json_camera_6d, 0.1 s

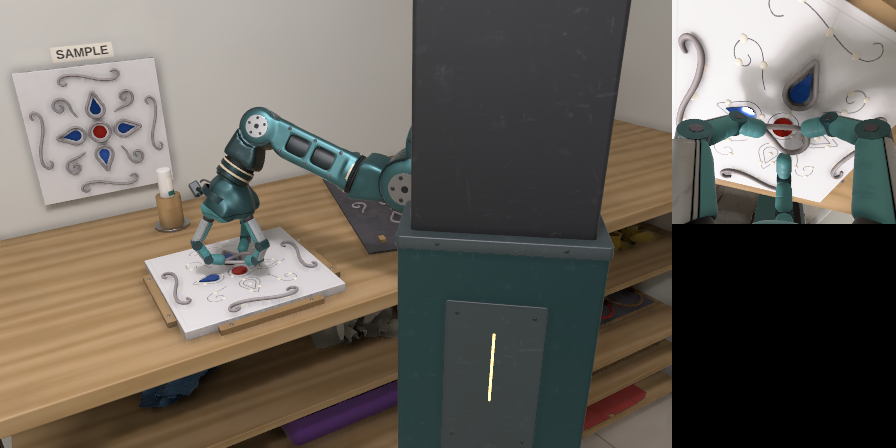R -175 65 1096, 6 91 41, 93 -20 31, 43, tips 0 -30 136, 26 15 137, -26 15 137. Base. Camera 538, -4 -91 -41
{"arm": {"position": [-0.175, 0.065, 1.096], "rotation": [-0.360, -0.369, 0.857, 0.931, -0.197, 0.307], "gripper": 0.043, "thumb": [0.000, -0.030, 0.136], "index": [0.026, 0.015, 0.137], "middle": [-0.026, 0.015, 0.137]}, "base": [0.000, 0.000, 0.000]}

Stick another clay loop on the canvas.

{"arm": {"position": [-0.213, 0.080, 1.078], "rotation": [-0.450, -0.350, 0.822, 0.892, -0.225, 0.393], "gripper": 0.029, "thumb": [0.000, -0.027, 0.135], "index": [0.019, 0.011, 0.134], "middle": [-0.019, 0.011, 0.134]}, "base": [0.000, 0.000, 0.000]}
